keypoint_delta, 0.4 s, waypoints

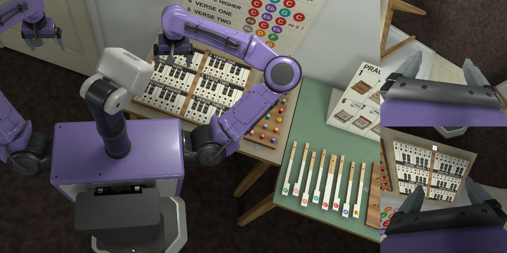R 20 964 663, 0 100 0, -100 0 -8, 94. L -425 1036 758, 0 100 0, -100 0 -8, 94. Base. Camera 1290, 7 91 41, 100 -8 0

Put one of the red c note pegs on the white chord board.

R546508511444503494527494505 B500500500
